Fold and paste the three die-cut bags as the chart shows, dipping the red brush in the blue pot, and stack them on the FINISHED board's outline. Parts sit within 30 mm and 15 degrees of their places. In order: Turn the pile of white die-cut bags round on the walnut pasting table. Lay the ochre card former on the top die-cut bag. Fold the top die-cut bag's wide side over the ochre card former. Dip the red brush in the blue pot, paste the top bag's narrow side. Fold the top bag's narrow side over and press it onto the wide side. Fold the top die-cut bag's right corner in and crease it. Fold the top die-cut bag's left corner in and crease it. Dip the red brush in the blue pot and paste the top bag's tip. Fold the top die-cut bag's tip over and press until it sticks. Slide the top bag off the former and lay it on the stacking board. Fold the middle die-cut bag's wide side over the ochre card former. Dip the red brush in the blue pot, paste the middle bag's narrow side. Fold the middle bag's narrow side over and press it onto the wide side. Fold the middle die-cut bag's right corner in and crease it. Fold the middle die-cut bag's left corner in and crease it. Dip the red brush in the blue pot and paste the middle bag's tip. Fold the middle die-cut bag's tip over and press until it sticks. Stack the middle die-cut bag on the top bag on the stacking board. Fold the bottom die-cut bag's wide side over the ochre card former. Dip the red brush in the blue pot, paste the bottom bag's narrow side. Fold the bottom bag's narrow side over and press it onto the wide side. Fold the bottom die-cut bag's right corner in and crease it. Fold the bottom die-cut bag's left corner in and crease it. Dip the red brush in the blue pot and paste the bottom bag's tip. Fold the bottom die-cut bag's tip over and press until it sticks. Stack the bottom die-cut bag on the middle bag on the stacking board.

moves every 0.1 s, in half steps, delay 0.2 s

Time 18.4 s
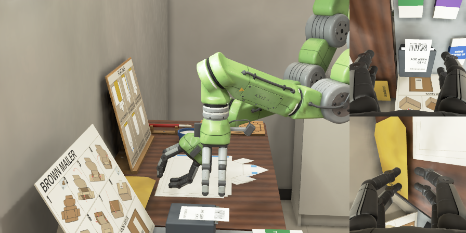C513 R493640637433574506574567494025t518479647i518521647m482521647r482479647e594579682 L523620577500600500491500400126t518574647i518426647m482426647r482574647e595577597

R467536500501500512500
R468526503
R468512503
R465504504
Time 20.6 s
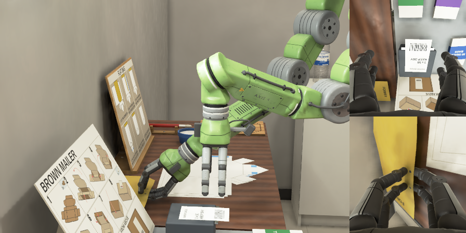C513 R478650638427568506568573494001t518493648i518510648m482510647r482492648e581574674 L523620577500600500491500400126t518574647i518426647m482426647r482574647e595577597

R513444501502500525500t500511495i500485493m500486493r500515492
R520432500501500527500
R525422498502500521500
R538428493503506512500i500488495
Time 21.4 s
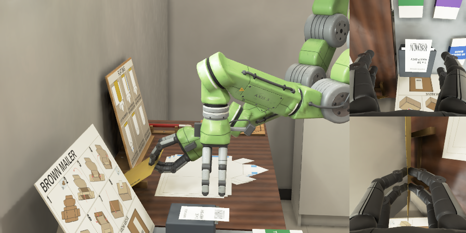C513 R487628636415551512550586493000t518495646i518507645m482507645r482495646e596580680 L523620577500600500491500400126t518574647i518426647m482426647r482574647e595577597

R563496502500534500500
R546498519500536500500
R532500536501538498500
R523500546501538498500
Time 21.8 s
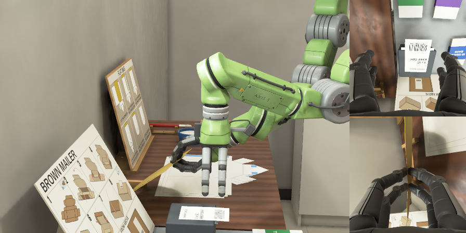C513 R502627634419550530546587482000t518495646i518507645m482507645r482495646e598579675 L523620577500600500491500400126t518574647i518426647m482426647r482574647e595577597

R519502550500538500500
R517500549500538500500
R517500549501538498500
R517498549501538498500
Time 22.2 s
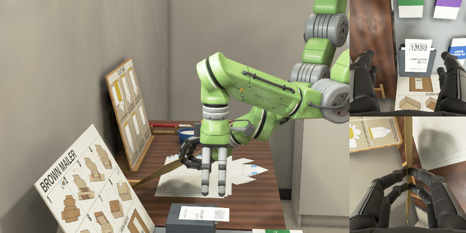C513 R508627643430550550540587470000t518495646i518507645m482507645r482495646e596578672 L523620577500600500491500400126t518574647i518426647m482426647r482574647e595577597

R518500552500538500500
R516500551500538500500
R513502554500538500500
R511500558500538500500
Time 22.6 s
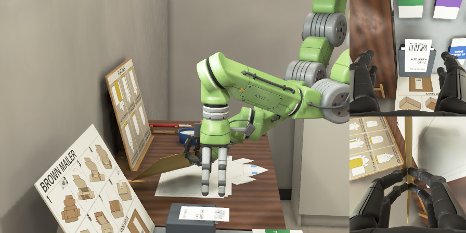C513 R512627653446550567531586460000t518495646i518507645m482507645r482495646e592576669 L523620577500600500491500400126t518574647i518426647m482426647r482574647e595577597

R509502563500538500500
R505502566500538500500
R504504568501536498500
R503504571501536498500
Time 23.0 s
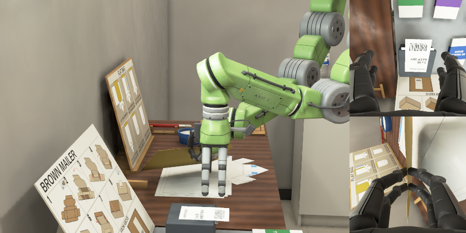C513 R514628666466550580519586453000t518495646i518507645m482507645r482495646e587574669 L523620577500600500491500400126t518574647i518426647m482426647r482574647e595577597

R499504574500538500500
R499506576500538500500
R498506578500536500500
R499504565500528500500
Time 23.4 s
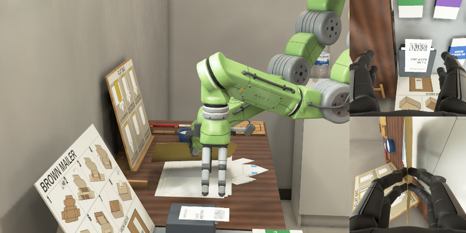C513 R515629681490550586506586450000t518495646i518507645m482507645r482495646e579571671 L523620577500600500491500400126t518574647i518426647m482426647r482574647e595577597

R500502533500516500500
hold
hold
R504498500
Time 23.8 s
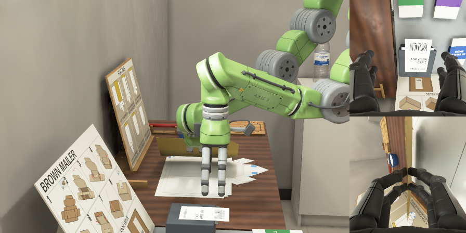C513 R515630693508550586496586450000t518495646i518507645m482507645r482495646e572568674 L523620577500600500491500400126t518574647i518426647m482426647r482574647e595577597

R504504502
R503516503
R501526498497498501500
R500532489493498501500
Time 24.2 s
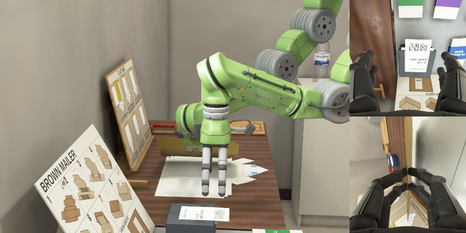C513 R515630693508550586496587450000t518495646i518507645m482507645r482495646e572568674 L523620577500600500491500400126t518574647i518426647m482426647r482574647e595577597

R501536483490500502500
R501534483488500503500
R500534485484500502500t500510495i500489496m500490496
R501534487482500501500
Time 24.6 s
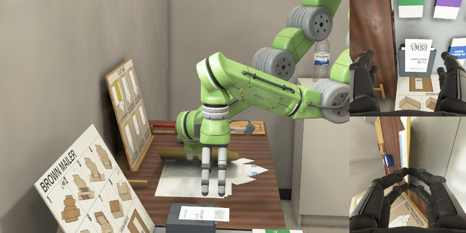C513 R515637691507553584496585447000t518495646i518507645m482507645r482495646e569566672 L523620577500600500491500400126t518574647i518426647m482426647r482574647e595577597

R500532489481500503500
R500532491481500503500
R501526494484500502500
hold
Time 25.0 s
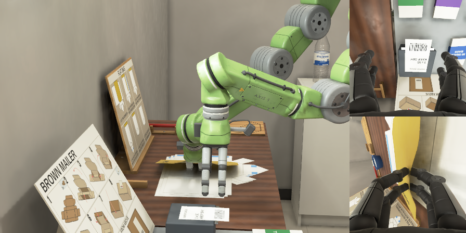C513 R515645688506563578495578438000t518495646i518507646m482507646r482495646e568566672 L523620577500600500491500400126t518574647i518426647m482426647r482574647e595577597

hold
hold
hold
hold
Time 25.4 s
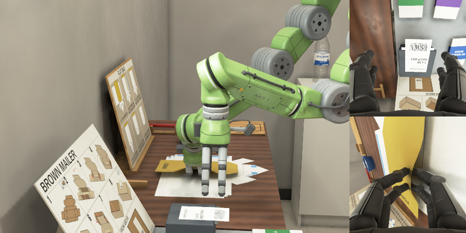C513 R514649687506568573494573432000t518496646i518508646m482507646r482495646e569567673 L523620577500600500491500400126t518574647i518426647m482426647r482574647e595577597

hold
R504498502
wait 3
R504500502496500500500t500505497i500493497m500493497r500507496
R503500503491500500500t500501500i500499500m500499500r500501500
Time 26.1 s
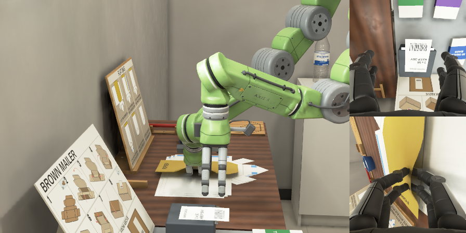C513 R515649687506568573494573432000t518496646i518508646m482507646r482495646e569567673 L523620577500600500491500400126t518574647i518426647m482426647r482574647e595577597

R502500505487500501500t500499500i500501500m500501500r500499500
R501500507486500502500t500499500i500501500m500501500r500499500
R503502508484500502500t500498499i500501499m500501499r500498499
R503502508482500501500t500497499i500502499m500502499r500498499
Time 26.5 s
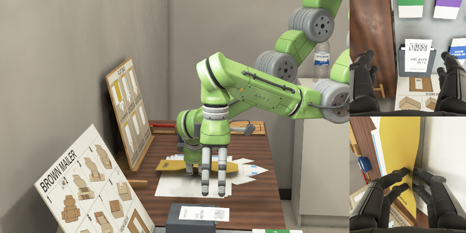C513 R515649687506573568494568427000t518494646i518510647m482510647r482493646e572570676 L523620577500600500491500400126t518574647i518426647m482426647r482574647e595577597

R503500508481500503500t500490500i500508499m500508499r500491500
R503498508481500503500t500483501i500515500m500515500r500483501
R504498506481500503500t500482501i500517501m500518501r500481501
R502500505481500503500t500483501i500518501m500518501r500481501
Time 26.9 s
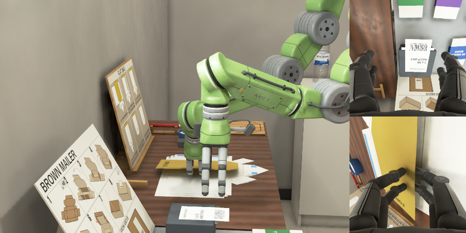C513 R515650688505580560493560420007t518489646i518513646m482513646r482490645e578574681 L523620577500600500491500400126t518574647i518426647m482426647r482574647e595577597

R502500505482500501500t500488500i500513500m500514500r500486500
R502498505482500501500i500507500m500508500
R501496503484500502500i500503500
R502496501486500502500m500502500
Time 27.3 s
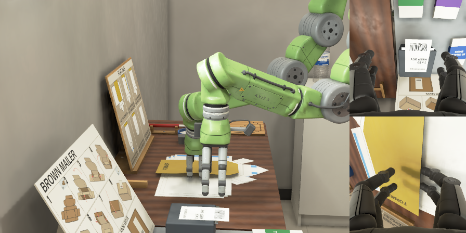C513 R515650688504588547493547412051t518466647i518534647m482534647r482467647e582576686 L523620577500600500491500400126t518574647i518426647m482426647r482574647e595577597

R501496498487500501500m500499500
R502500496489500500500m500499500
R501498494493500501500
R501498492495500502500
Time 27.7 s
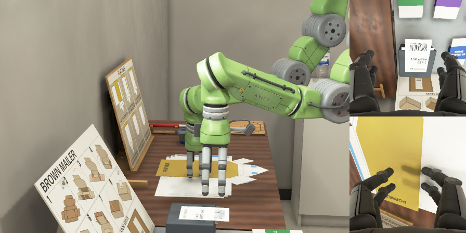C513 R515649688503593537493537407054t518465647i518535647m482536647r482465646e585577689 L523620577500600500491500400126t518574647i518426647m482426647r482574647e595577597

R500496489
R501490487498500499500
R500460485491500500500e504504502 Le498498499
R501430483484500502500e508502506
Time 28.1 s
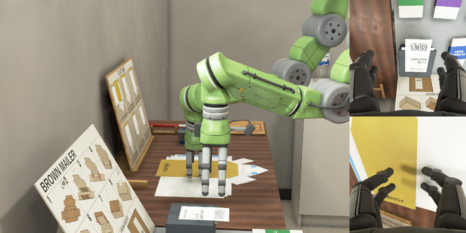C513 R515649686503594534492534406054t518465647i518535647m482536647r482465646e585577689 L523620577500600500491500400126t518574647i518426647m482426647r482574647e595577597

R502414481482500501500e506496507
R500412480482500501500e498488504
R500412480482500501500e494488504
R499418482482502501500
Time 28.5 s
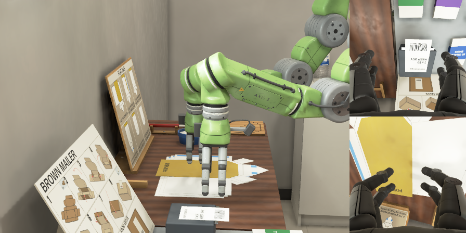C513 R514635681502597524492524403054t518465647i518535647m482536647r482465646e587577690 L523620577500600500492500400126t518574647i518426647m482426647r482574647e595576597

R500450489489502500500
R502480496
hold
hold
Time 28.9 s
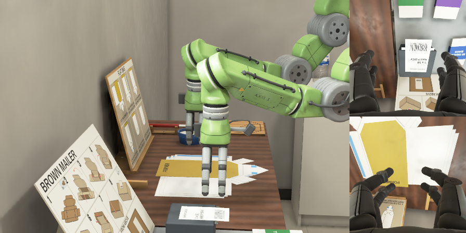C513 R514621678501599514491514401054t518465647i518535647m482536647r482465646e586575690 L523620577500600500491500400126t518574647i518426647m482426647r482574647e595576597

Rt500499500
Rt500494501i500506501m500506501r500494501
Rt500483503i500518503m500518503r500482503
Rt500472502i500530502m500530502r500470502
Rt500469498i500531498m500531498r500469498
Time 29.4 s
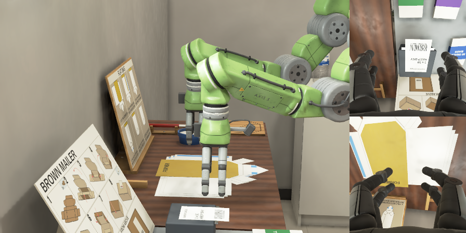C513 R514621678501599514491514401061t518461647i518539648m482539647r482461647e586574690 L523620577500600500491500400126t518574647i518426647m482426647r482574647e595576597

Rt500480497i500521497m500521497r500479497
Rt500489497
Rt500496499i500504499
Rt500499500
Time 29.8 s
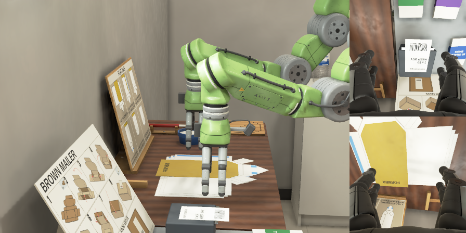C513 R514621678501599514491514401126t518428647i518572647m482572647r482428647e586574690 L523620577500600500491500400126t518574647i518426647m482426647r482574647e595576597

hold
hold
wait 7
R502494501497484501500t500502500i500498500m500498500r500502500 Lt500498500i500502500m500502500r500498500
R502488501496470500500t500505500i500495500m500495500r500505500 Lt500492500i500508500m500508500r500492500
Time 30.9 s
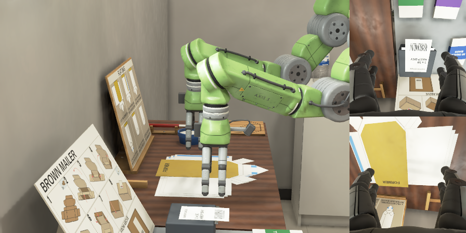C513 R514621678501599514491514401126t518426647i518574647m482574647r482426647e586574690 L523620577500600500491500400126t518574647i518426647m482426647r482574647e595576597

R501490503496466500500t500505500r500505500 Lt500488500i500512500m500512500r500488500
R501496503498466499500t500502500i500500499m500499500r500501500 Lt500489500i500511500m500511500r500489500
R502498501498464499500t500508502i500488503m500488503r500513503 Lt500492500i500511500m500511500r500489500
R504500502498464499500t500501500i500499500m500499500r500501500 L502500501t500495500i500511500m500511500r500489500
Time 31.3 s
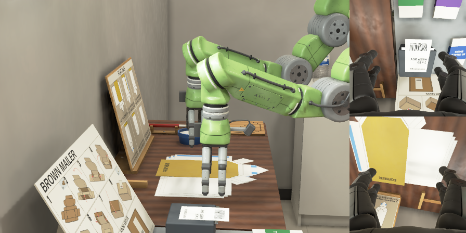C513 R514620678499599512508512401122t518431647i518569647m482569647r482431647e587575691 L523620577500600500491500400116t518566647i518434647m482434647r482566647e595576597

R504500502496466500500t500505501i500491502m500491502r500509502 Lt500495500i500511500m500511500r500489500
R502498501496466500500t500512502i500480502m500481502r500519502 Lt500494500i500511500m500511500r500489500
R502498501498464499500t500497499i500504498m500504498r500496498 Lt500493500i500511496m500511496r500489496
R502500501498464499500 Lt500492499i500511491m500511491r500489491
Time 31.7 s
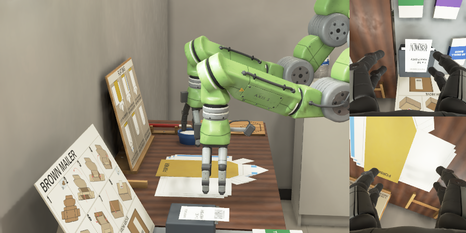C513 R514620678497600509534510406113t518435648i518564648m482564648r482436648e588576692 L523620577500600500491500400093t518557647i518448647m482448647r482552647e595576597

R502498501496466498500i500514497r500486497 Lt500492500i500512486m500512486r500488486
R501498503496466498500 Lt500491496i500511488m500511488r500489488
R501498503498466499500 Lt500491492i500504493m500504493r500496493
R504500502499466497500 Lt500491489i500503497m500503497r500497497
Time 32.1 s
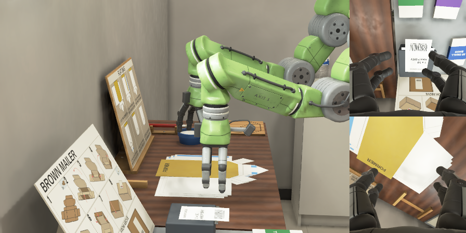C513 R514620678495600506557508418117t518433647i518566647m482566647r482434647e589577692 L523620577500600500491500400068t518547646i518463638m482463638r482536638e595576597

R504500502499464497500 Lt500489489i500499500m500499500r500501500
R502498501497464497500 Lt500489498i500508497m500508497r500492497
R502498501496466498500 Lt500503502i500501500m500501500r500499500
R502498501498466499500 Lt500502498
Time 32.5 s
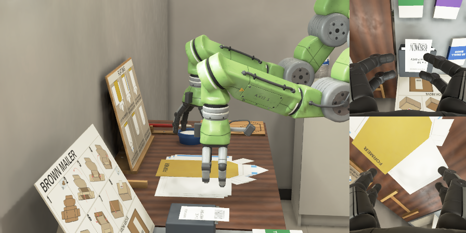C513 R514620678496600504577506436120t518432647i518567647m482568646r482433647e589577693 L523620577500600500491500400049t518534635i518469631m482469631r482531631e595576597

R502500501499466497500 Lt500500495i500497501m500497501r500503501
R502498501499466497500 Lt500494497i500508497m500508497r500492497
R501498503499464497500 Lt500501500i500499500m500499500r500501500
R501498503499464497500 Lt500500498
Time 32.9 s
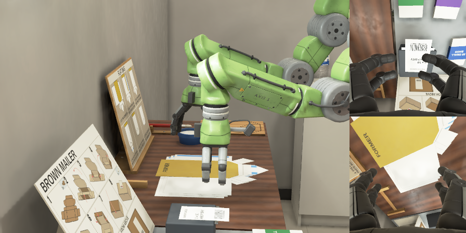C513 R514620678497600501591503458120t518432647i518567647m482568646r482433647e589577693 L523620577500600500491500400045t518532633i518471631m482471631r482529631e595576597

R502500501499466497500
R502500501499468497500
R502498501501480498500
hold
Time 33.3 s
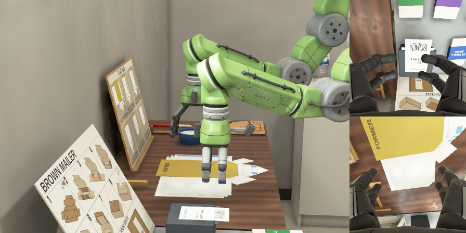C513 R514620678499600500599501483120t518432647i518567647m482568646r482433647e587577693 L523620577500600500491500400044t518530631i518471631m482471631r482529631e595576597

hold
hold
B500497500
B500489500
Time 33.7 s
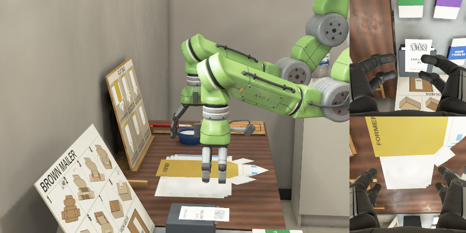C513 R514620678500600500600500492120t518432647i518567647m482568646r482433647e587577693 L523620577500600500491500400044t518530630i518470631m482470631r482530631e595576597

R503500503 B501478500
B501466500
B501456499
B501448499
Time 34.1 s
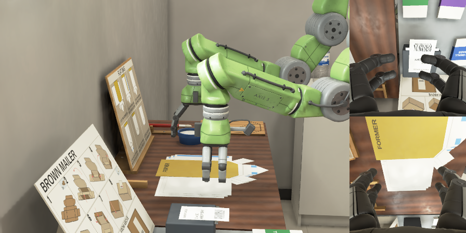C513 R514620682500600501600500492120t518432647i518567647m482568646r482433647e587577697 L523620582500600501492501400044t518530630i518470631m482470631r482530631e595576602

B502442499
B502439500
B502439500
L502500496 B502440500
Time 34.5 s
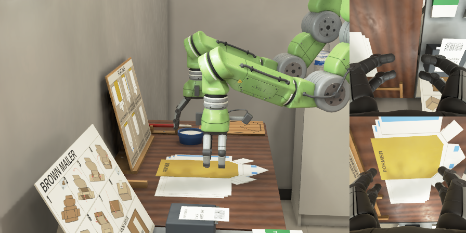C513 R516620707500600500600500491120t518432647i518567647m482568646r482433647e589577719 L524620606500600500491500400044t518530630i518470631m482470631r482530631e596576623

B502445499
B501451499
B501459499
B501469500
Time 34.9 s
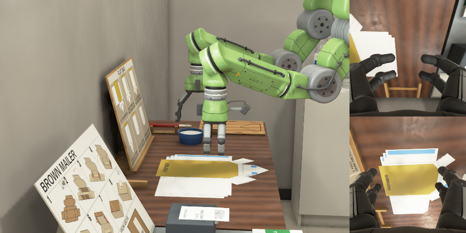C513 R517620732500600500600500491120t518432647i518567647m482568646r482433647e590577744 L526620631500600500491500400044t518530630i518470631m482470631r482530631e598576648

R503498493500500500500 B500481500
B500492500
hold
hold
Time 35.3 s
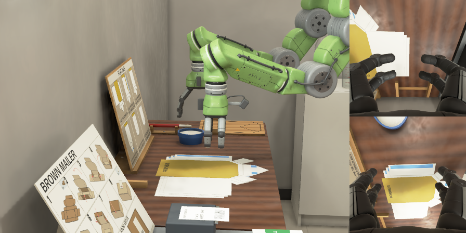C513 R518620745500600499600500491120t518432647i518567647m482568646r482433647e591577758 L526620644500600499491499400044t518530630i518470631m482470631r482530631e598576662

hold
R500498504
hold
hold
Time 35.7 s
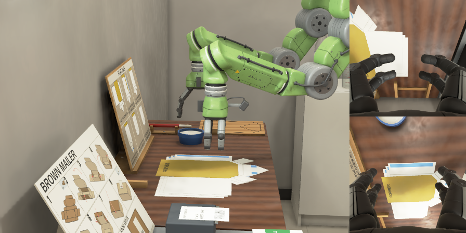C513 R518620743500600500600500491120t518432647i518567647m482568646r482433647e591577758 L526620642500600500491500400044t518530630i518470631m482470631r482530631e598576662

hold
hold
hold
hold
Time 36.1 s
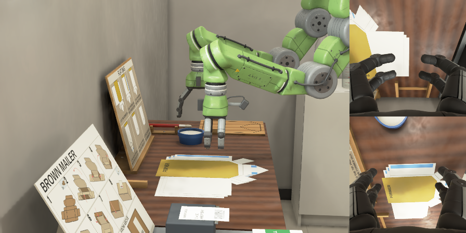C513 R518620744500600500600500491120t518432647i518567647m482568646r482433647e591577759 L526620643500600500491500400044t518530630i518470631m482470631r482530631e598576663

R502502501 L502502501
R503514503e498514499 L501512503e498514499
R503530503e498532499 L503528503e498532499
R502544501e498544499 L504544502e500544500
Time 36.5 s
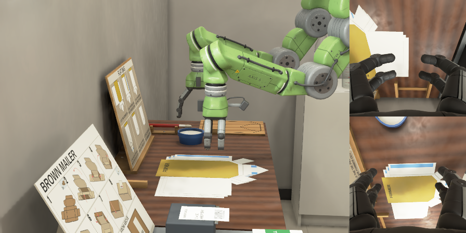C513 R518620743500600500600500491120t518432647i518567647m482568646r482433647e591577759 L526620642500600500491500400044t518530630i518470631m482470631r482530631e598576663

R500552500e500546500 L502554501e500548500
R502550501e500546500 L501552498e500548500
R502548501e500546500 L503548499e498546499
R503544499e500546500 L502542501e498546499
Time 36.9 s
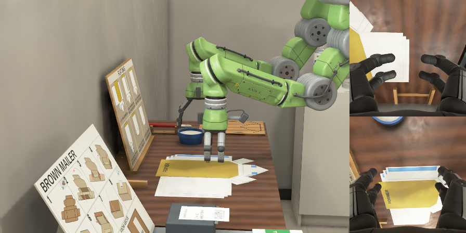C513 R518631744500600500600500491120t518432647i518567647m482568646r482433647e591585759 L526631643500600500491500400044t518530630i518470631m482470631r482530631e599584663

R504544502e498546499 L501542503e498546499
R502542501e498546499 L502542501e498546499
R502538501e498544499 L502538501e498544499
R502526501e496536498 L502524501e496534498
